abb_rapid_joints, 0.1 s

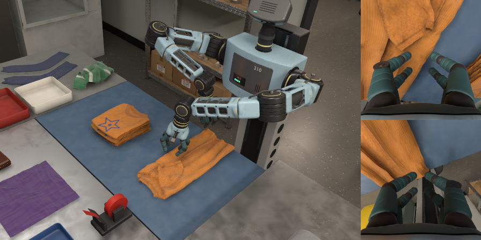R joints 109 38 -115 138 -81 65 27, 257 -80 69, -16 9 -98, -41 -91 -2, 14, tips 19 -15 131, 19 15 131, -19 15 131, -19 -15 131. L joints 100 6 -111 78 -76 64 7, 492 -61 66, 7 -15 -99, 47 -87 17, 35, tips 19 25 131, 19 -26 131, -19 -26 131, -19 25 131. Torso joints 637. Base. Camera 1254 650 994, -59 -53 -60, -70 71 7
T_ROB_R: MoveAbsJ [108.5,38.4,-114.7,138.2,-80.8,65.0,27.3], vmax, fine, tool0;
T_ROB_R: g_MoveTo 14.0;
T_ROB_R: Set_thumb [18.7,-15.1,131.2];
T_ROB_R: Set_index [18.6,15.1,131.4];
T_ROB_R: Set_middle [-18.6,14.7,131.3];
T_ROB_R: Set_ring [-18.6,-15.0,131.1];
T_ROB_L: MoveAbsJ [100.3,5.6,-110.6,78.3,-76.0,63.6,7.3], vmax, fine, tool0;
T_ROB_L: g_MoveTo 35.2;
T_ROB_L: Set_thumb [18.5,25.3,131.3];
T_ROB_L: Set_index [18.6,-26.1,131.2];
T_ROB_L: Set_middle [-18.6,-26.2,131.2];
T_ROB_L: Set_ring [-18.6,25.0,130.7];
Set_torso [637.0];
Set_base [0.0,0.0,0.0];

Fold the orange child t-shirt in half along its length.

T_ROB_R: MoveAbsJ [111.6,41.1,-114.1,133.0,-79.6,68.6,30.1], vmax, fine, tool0;
T_ROB_R: g_MoveTo 20.3;
T_ROB_R: Set_thumb [18.6,-18.6,131.2];
T_ROB_R: Set_index [18.6,18.4,131.4];
T_ROB_R: Set_middle [-18.6,17.4,131.3];
T_ROB_R: Set_ring [-18.6,-18.4,131.1];
T_ROB_L: MoveAbsJ [102.8,10.0,-111.3,79.1,-73.8,67.8,13.0], vmax, fine, tool0;
T_ROB_L: g_MoveTo 34.9;
T_ROB_L: Set_thumb [18.5,25.5,131.3];
T_ROB_L: Set_index [18.6,-25.8,131.2];
T_ROB_L: Set_middle [-18.6,-25.8,131.1];
T_ROB_L: Set_ring [-18.6,25.1,130.6];
Set_base [0.2,-0.3,0.0];
